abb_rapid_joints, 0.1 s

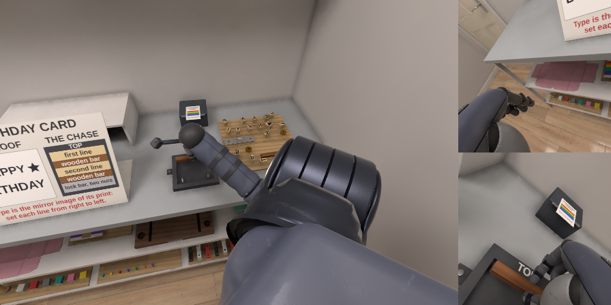R joints 0 22 13 110 -2 -86 41, 461 -452 57, 0 0 -100, 65 -76 0, 3, tips 15 35 124, 16 61 125, 7 45 62, -10 43 56, -22 42 50. L joints 57 46 -70 95 39 -62 54, 611 227 99, 0 0 -100, -100 0 0, 96, tips 15 12 123, 21 -106 124, 4 -106 125, -13 -107 122, -28 -104 102. Torso joints 794. Base. Head -60 48. Camera 89 -68 654, 33 -58 -75, -87 -50 0
T_ROB_R: MoveAbsJ [0.5,22.1,13.1,110.4,-2.0,-86.5,40.6], vmax, fine, tool0;
T_ROB_R: g_MoveTo 3.2;
T_ROB_R: Set_thumb [15.2,34.7,123.9];
T_ROB_R: Set_index [15.6,60.8,125.0];
T_ROB_R: Set_middle [6.6,45.1,62.3];
T_ROB_R: Set_ring [-10.0,43.0,55.9];
T_ROB_R: Set_little [-22.0,42.0,50.5];
T_ROB_L: MoveAbsJ [57.1,46.2,-70.4,95.1,38.5,-62.4,53.6], vmax, fine, tool0;
T_ROB_L: g_MoveTo 96.0;
T_ROB_L: Set_thumb [15.1,12.0,123.1];
T_ROB_L: Set_index [21.1,-105.6,124.2];
T_ROB_L: Set_middle [4.0,-106.2,125.3];
T_ROB_L: Set_ring [-12.6,-106.9,121.5];
T_ROB_L: Set_little [-28.2,-104.4,102.2];
Set_torso [794.1];
Set_base [0.0,0.0,0.0];
Set_head [-60.3,48.3];

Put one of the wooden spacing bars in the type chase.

T_ROB_R: MoveAbsJ [-0.4,21.3,12.7,111.1,-2.8,-86.2,41.2], vmax, fine, tool0;
T_ROB_R: g_MoveTo 0.0;
T_ROB_R: Set_thumb [16.0,44.6,120.8];
T_ROB_R: Set_index [17.3,50.4,121.9];
T_ROB_R: Set_middle [6.5,45.1,62.2];
T_ROB_R: Set_ring [-10.3,42.4,56.2];
T_ROB_R: Set_little [-21.6,42.0,50.4];
Set_head [-60.2,48.3];
